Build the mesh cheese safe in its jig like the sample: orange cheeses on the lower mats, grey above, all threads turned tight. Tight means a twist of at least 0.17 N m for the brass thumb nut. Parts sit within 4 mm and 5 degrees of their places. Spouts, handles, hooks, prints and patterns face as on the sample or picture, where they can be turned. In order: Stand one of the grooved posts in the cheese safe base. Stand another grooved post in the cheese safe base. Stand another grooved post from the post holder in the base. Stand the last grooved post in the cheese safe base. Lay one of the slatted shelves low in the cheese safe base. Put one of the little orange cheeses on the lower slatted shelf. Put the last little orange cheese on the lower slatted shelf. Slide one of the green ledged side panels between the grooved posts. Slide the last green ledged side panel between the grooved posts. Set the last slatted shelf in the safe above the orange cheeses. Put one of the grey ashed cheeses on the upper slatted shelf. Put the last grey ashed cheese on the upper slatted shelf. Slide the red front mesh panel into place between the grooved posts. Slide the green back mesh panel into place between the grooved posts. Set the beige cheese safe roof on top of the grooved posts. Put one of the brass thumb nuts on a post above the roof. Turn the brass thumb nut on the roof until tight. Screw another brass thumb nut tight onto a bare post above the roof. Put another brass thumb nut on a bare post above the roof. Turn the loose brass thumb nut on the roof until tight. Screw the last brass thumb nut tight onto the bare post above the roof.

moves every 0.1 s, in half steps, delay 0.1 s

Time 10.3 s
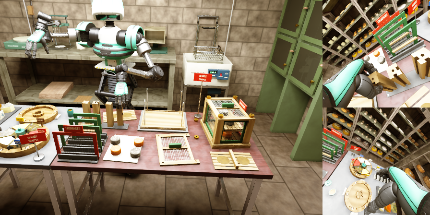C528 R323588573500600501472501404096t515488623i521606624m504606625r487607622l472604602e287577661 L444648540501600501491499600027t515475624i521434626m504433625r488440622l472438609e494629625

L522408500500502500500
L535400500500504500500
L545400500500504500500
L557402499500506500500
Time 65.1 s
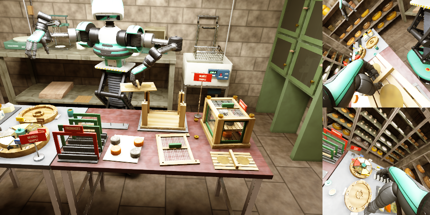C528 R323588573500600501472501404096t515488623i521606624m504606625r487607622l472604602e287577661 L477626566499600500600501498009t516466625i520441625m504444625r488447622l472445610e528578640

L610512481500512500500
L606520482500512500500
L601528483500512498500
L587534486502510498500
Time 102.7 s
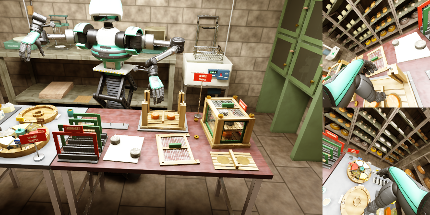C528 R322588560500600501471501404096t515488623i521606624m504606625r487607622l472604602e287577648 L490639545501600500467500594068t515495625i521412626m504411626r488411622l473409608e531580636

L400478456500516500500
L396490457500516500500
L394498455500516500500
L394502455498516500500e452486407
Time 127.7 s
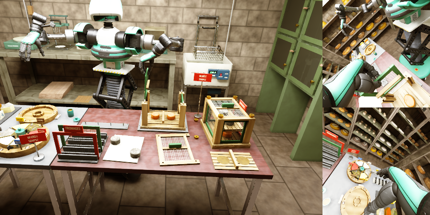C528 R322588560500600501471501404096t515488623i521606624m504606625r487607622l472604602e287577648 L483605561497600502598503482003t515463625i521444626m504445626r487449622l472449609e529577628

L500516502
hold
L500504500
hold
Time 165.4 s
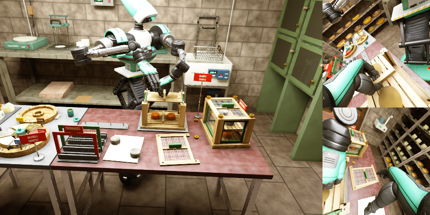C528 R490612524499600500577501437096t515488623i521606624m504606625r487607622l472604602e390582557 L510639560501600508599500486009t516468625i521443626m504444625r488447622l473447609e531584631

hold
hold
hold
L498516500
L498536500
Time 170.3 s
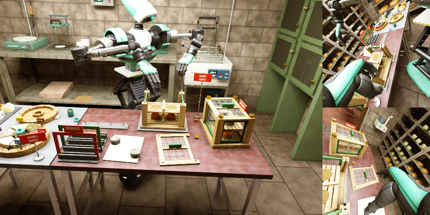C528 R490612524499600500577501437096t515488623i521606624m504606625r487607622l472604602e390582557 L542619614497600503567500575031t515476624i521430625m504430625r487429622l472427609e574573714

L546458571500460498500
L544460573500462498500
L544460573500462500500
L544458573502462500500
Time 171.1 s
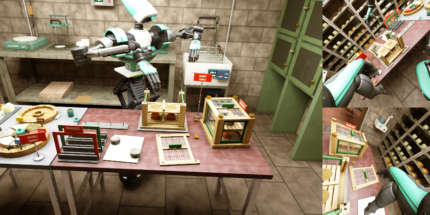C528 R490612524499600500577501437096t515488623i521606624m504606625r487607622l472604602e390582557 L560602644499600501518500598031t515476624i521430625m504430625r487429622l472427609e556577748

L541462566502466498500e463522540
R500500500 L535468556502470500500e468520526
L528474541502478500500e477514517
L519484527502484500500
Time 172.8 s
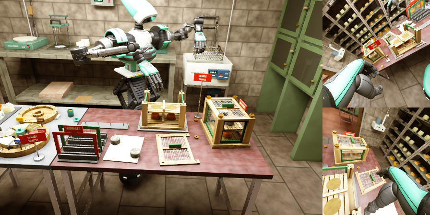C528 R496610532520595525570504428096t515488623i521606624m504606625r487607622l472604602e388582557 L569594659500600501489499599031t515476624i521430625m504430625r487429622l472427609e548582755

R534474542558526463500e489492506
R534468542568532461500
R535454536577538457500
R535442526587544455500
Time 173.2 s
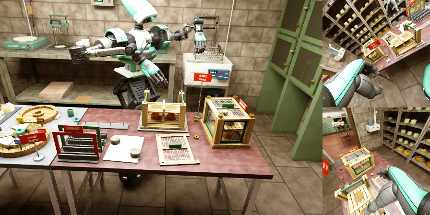C528 R503603540548570553557521421096t515488623i521606624m504606625r487607622l472604602e385581559 L569594660500600501489499599031t515476624i521430625m504430625r487429622l472427609e548582755

R530430511597548455500e483492509
R523420494607550453500e480488512
R515412473615554452500e478490514
R505414450623556452500e480496514
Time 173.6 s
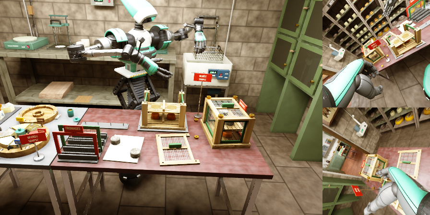C528 R510585540582505557543561433096t515488623i521606624m504606625r487607622l472604602e381580561 L569594659500600501489499599031t515476624i521430625m504430625r487429622l472427609e548581755

R492420426631556451500e480496512
R476430403637556448500e482496514
R460450383640558445500e480496514
R443476372642558443500
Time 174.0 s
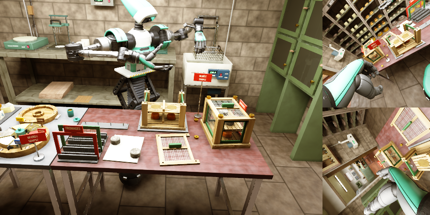C528 R506569519584446495553584487096t515488623i521606624m504606625r487607622l472604602e378579564 L569594659500600501489499599031t515476624i521430625m504430625r487429622l472427609e548581756

R426508369643560440500
R412536376643560438500
R402566390641562437500
R397590409636564434500
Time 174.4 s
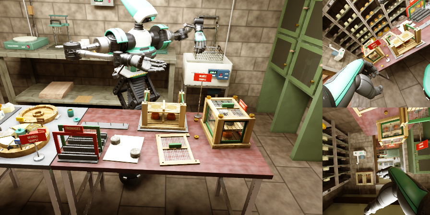C528 R485578488536475410590536526096t515488623i521606624m504606625r487607622l472604602e374578567 L569594659500600501489499599031t515476624i521430625m504430625r487429622l472427609e548581756

R396608432630568435500
R397620458624570436500
R402620486615570440500
R410612507604570446500
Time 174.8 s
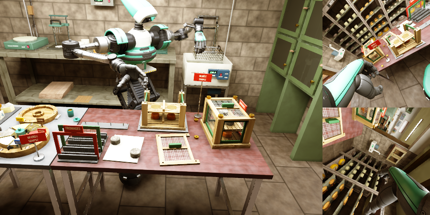C528 R465602480498541409599489492096t515488623i521606624m504606625r487607622l472604602e371577570 L569594659500600501489499599031t515476624i521430625m504430625r487429622l472427609e548581756

R419592521593568452500
R430570527582564458500
R443548531571558464500
R455528531559550468500
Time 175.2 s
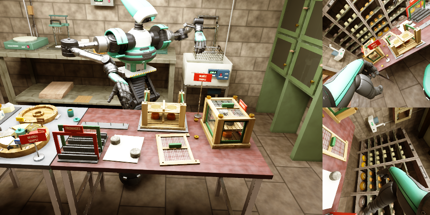C528 R450619487486587453578481441096t515488623i521606624m504606625r487607622l472604602e369575572 L569594660500600501489499599031t515476624i521430625m504430625r487429622l472427609e548581756

R462512527550542474500
R470504526543536478500
R480498524537528481500e494512503
R486496521532522484500
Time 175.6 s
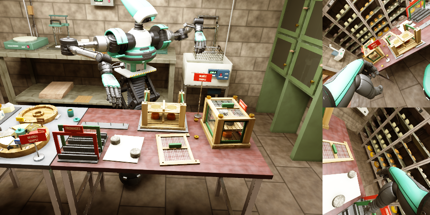C528 R443621494494599489555494417096t515488623i521606624m504606625r487607622l472604602e367575574 L569594660500600501489499599031t515476624i521430625m504430625r487429622l472427609e548581755

R489494518524518487500
R492494514517514491500
R496496509511508494500 L500500500
R499498504
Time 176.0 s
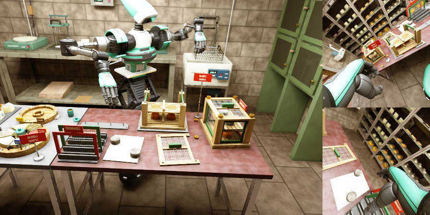C528 R442620497500600500548500412096t515488623i521606624m504606625r487607622l472604602e367575574 L569594659500600501489499599031t515476624i521430625m504430625r487429622l472427609e548582755

hold
hold
R500510500t500503501i500497501m500497500r500497500l500498501
R500522502t500508501i500492501m500491500r500491500l500494503
R500544502t500512501i500489501m500488500r500488500l500492504
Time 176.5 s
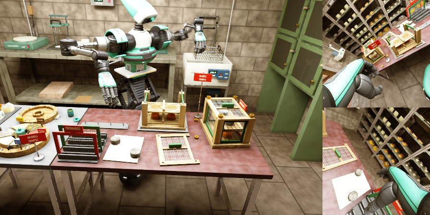C528 R442622497500600500548500412096t515489624i521604625m504604625r488605622l472603603e366575574 L569594659500600501489499599031t515476624i521430625m504430625r487429622l472427609e548582755

R500564500t500511500i500489500m500488500r500488500
R500588500t500505501i500498500m500499500r500495500l501495502
R500600500t500520501i500490501m500495500r500497500l501496502
R500610500t500504500i500499500m500499500
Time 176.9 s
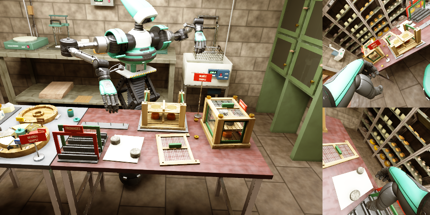C528 R442636497500600500548500412077t515502625i521593626m504594625r488592622l472595607e367576574 L569594659500600501489499599031t515476624i521430625m504430625r487429622l472427609e548582755

R500612500t501516499i500492500m500494500l500498501
R502610502500500500500t500492499i500503499m500499500l500499500
R500606502i500502499
R500594500
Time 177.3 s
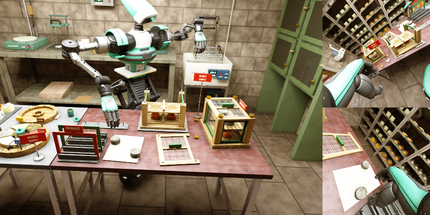C528 R443658498499600501548501412064t515510625i521588626m504590625r488591622l473591608e371580570 L569594659500600501489499599031t515476624i521430625m504430625r487429622l472427609e548582755

R500578500i500501500
R502554500l499503499
R500534502
R500514500
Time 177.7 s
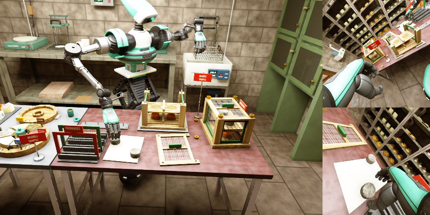C528 R443673498500600501548501412072t515504625i521590625m504590625r488591622l473589609e374584567 L569594659500600501489499599031t515476624i521430625m504430625r487429622l472427609e548582755

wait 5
R500498500
hold
hold
hold
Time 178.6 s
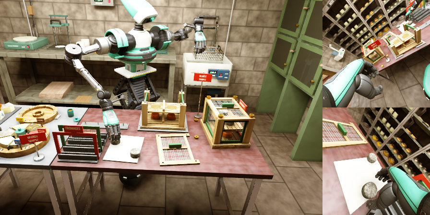C528 R443674498499600500548500412072t515504625i521590625m504590625r488591622l473590609e374584567 L569594659500600501489499599031t515476624i521430625m504430625r487429622l472427609e548582755

R500518498t500504500i500495500m500495500r500495500l500496500
R500538498l500496500
R500546500t500504500i500495500m500495500r500495500
R498538500t500504500i500495500m500495500r500495500l499501499
R500520500t500504500i500495500m500495500r500495500l499503498
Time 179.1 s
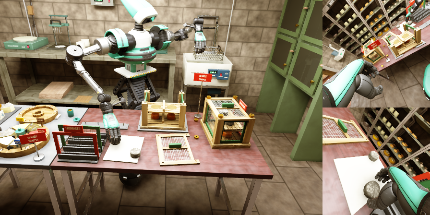C528 R442681497499600500548501412062t515508625i521585625m504585625r488586622l474583611e377587565 L569594659500600501489499599031t515476624i521430625m504430625r487429622l472427609e548582755

Rt500504500i500495500m500495500r500495500
R500500500t500504500i500495500m500495500r500495500l499508498
Rt500504500i500495500m500495500r500495500
Rt500504500i500495500m500495500r500495500
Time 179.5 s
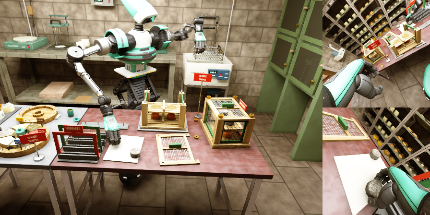C528 R442682497499600500548500412051t515512625i521579625m504578625r488579622l473586610e377587565 L569594659500600501489499599031t515476624i521430625m504430625r487429622l472427609e548582755

Rt500499500i500501500m500495500r500495500
Rt500504500i500499500m500500499r500495500
Rt500509499i500497499m500500499
Rt501514498i500494499m500499499
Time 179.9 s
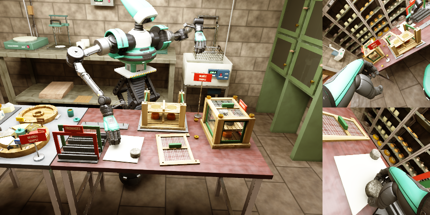C528 R442682497499600500548500412050t515512625i521578625m504577625r488573622l472590609e377587565 L569594659500600501489499599031t515476624i521430625m504430625r487429622l472427609e548582755

R500498500t500512498m500497499
R503492504i500492500m500495500r500499500
R505482507t500510499
R513466514i499492499m500495499
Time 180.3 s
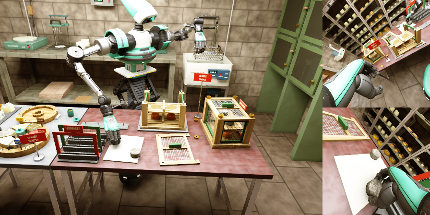C528 R443682498499600500548501412048t515515624i521578626m504577626r488572622l472590609e377586565 L569594659500600501489499599031t515476624i521430625m504430625r487429622l472427609e548582755

R521452523
R531434535
R539420544
R547412552
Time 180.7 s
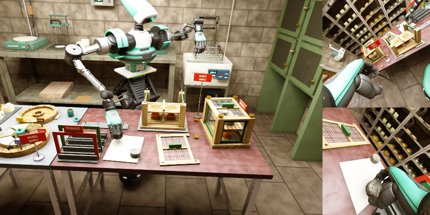C528 R447671503500600500548500412048t515514624i521577625m504576625r488571622l472590609e373582568 L569594659500600501489499599031t515476624i521430625m504430625r487429622l472427609e548582755

R552410557
R552410559
R552412559
R552412557
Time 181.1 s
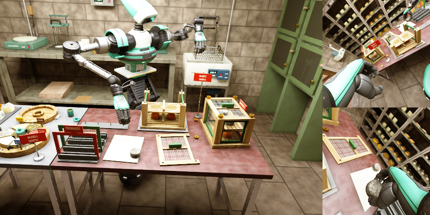C528 R457653514499600500548500412048t515514624i521577625m504576625r488571622l472590609e371579570 L569594659500600501489499599031t515476624i521430625m504430625r487429622l472427609e548582755

R554410559
R554414561
R557420563
R559432566
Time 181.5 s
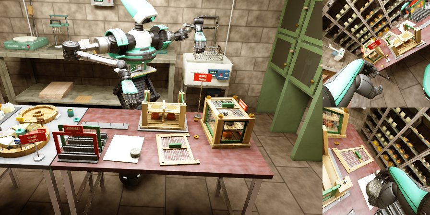C528 R469634528500600500548500412048t515514624i521577625m504576625r488571622l472590609e374579567 L569594659500600501489499599031t515476624i521430625m504430625r487429622l472427609e548582755

R564446571
R567472577e559514456
R570496578
R567524575
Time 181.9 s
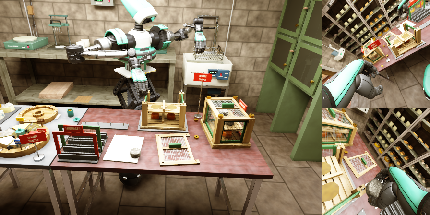C528 R481627541499600500548500412048t515514624i521577625m504576625r488571622l472590609e385582559 L569594659500600501489499599031t515476624i521430625m504430625r487429622l472427609e548582755

R560550572
R552572561
R542582551
R532582539e547536489
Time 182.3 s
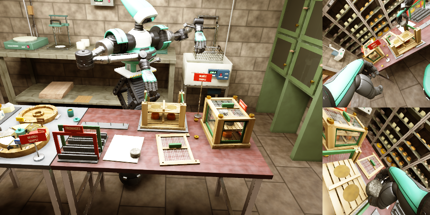C528 R492638555499600500548501412048t515514624i521577625m504576625r488571622l472590609e399591554 L570594659500600501489499599031t515476624i521430625m504430625r487429622l472427609e548582755

R524572528
R514552518
R508532511
R503514504
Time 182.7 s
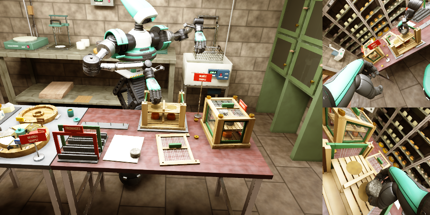C528 R497651560499600500548501412048t515514624i521577625m504576625r488571622l472590609e404596553 L570594659500600501489499599031t515476624i521430625m504430625r487429622l472427609e548582755

R500504502
hold
hold
R502508502
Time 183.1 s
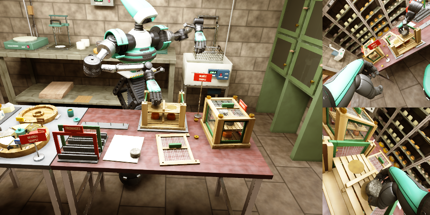C528 R497653561499600500548501412048t515514624i521577625m504576625r488571622l472590609e404596553 L569594659500600501489499599031t515476624i521430625m504430625r487429622l472427609e548582755

R502518502
R502522502
R500516500
R500508500
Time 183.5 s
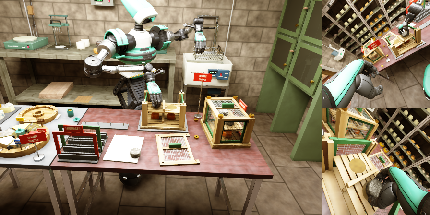C528 R497656561499600500548501412048t515514624i521577625m504576625r488571622l472590609e405598553 L569594659500600501489499599031t515476624i521430625m504430625r487429622l472427609e548582755

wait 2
R498500500t500509499i500495499m500497499
Rt500503500i500498500m500499500
Rt500499500i500501500m500501500r500501500
R500498500t500499500i500501500m500501500r500502500l500501499
Rt500498500i500502500m500502500r500503500l500502499
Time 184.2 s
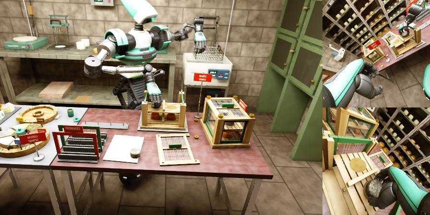C528 R497657561499600500548501412050t515513624i521578625m504577625r488572622l473590609e405598553 L569594659500600501489499599031t515476624i521430625m504430625r487429622l472427609e548582755

Rt500498500i500502500m500503500r500503500l500504499
Rt500495500i500506500m500507500r500507500l499507497
Rt500491500i500511500m500511500r500515500l499510496
Rt500493500r500515500
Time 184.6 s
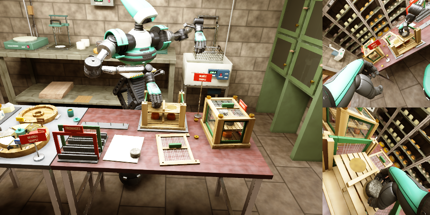C528 R497657561499600500548501412059t515509624i521583625m504583625r488578622l472594607e405598553 L569594659500600501489499599031t515476624i521430625m504430625r487429622l472427609e548582755

Rl500503499
Rl500498501
Rl500497501
Rl500497502
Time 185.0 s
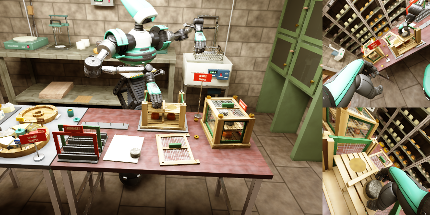C528 R497657561499600500548501412072t515503624i521590625m504590625r488591622l472596606e405598553 L569594659500600501489499599031t515476624i521430625m504430625r487429622l472427609e548582755

Rl500497501
R500496500l501496502
R500490500
R500478500l500498501
R501460496
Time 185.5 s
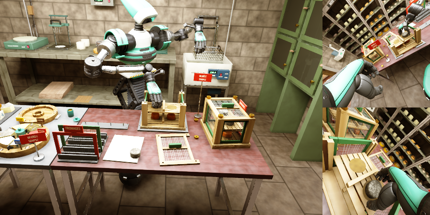C528 R497655561499600500548501412072t515503624i521590625m504590625r488591622l473593608e405597553 L569594659500600501489499599031t515476624i521430625m504430625r487429622l472427609e548582755

R504440487500502500500
R509430470500504500500
R512430455500504500500e503468493
R514448432500506500500
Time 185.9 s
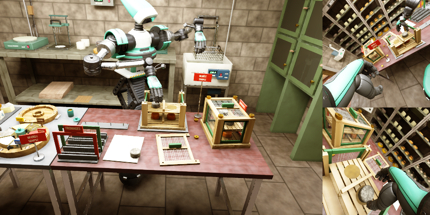C528 R499642556499600500546501411072t515503624i521590625m504590625r488591622l472592608e405593552 L569594659500600501489499599031t515476624i521430625m504430625r487429622l472427609e548582755

R513470416500508500500
R510498404500510500500
R507518397500510500500
R503534396500510500500
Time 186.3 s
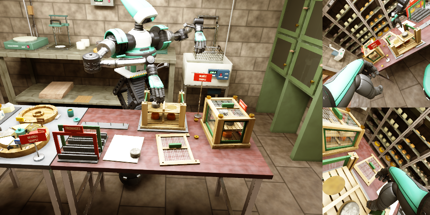C528 R501640537499600501541501409072t515503624i521590625m504590625r488591622l472592608e405591552 L569594659500600501489499599031t515476624i521430625m504430625r487429622l472427609e548582755

R497542397500512500500
R489548398498512498500
R481550400498512498500e502508502
R473550401498510498500e504504499
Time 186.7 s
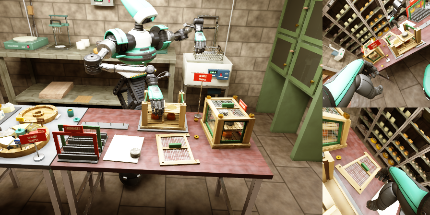C528 R499650514499600501533502405072t515503624i521590625m504590625r488591622l472592608e407593552 L570594659500600500489499599031t515476624i521430625m504430625r487429622l472427609e548582755

R469548402498510500500
R462550405498512500500
R456550409498512500500
R451550412498512498500
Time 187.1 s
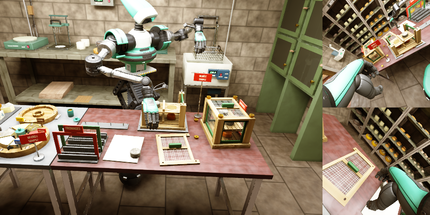C528 R493659497499600501526501403072t515503624i521590625m504590625r488591622l472592608e408595552 L569594659500600501489499599031t515476624i521430625m504430625r487429622l472427609e548582755

R443550415498510498500
R440548418498510500500
R437546422500510500500
R445540433500508500500
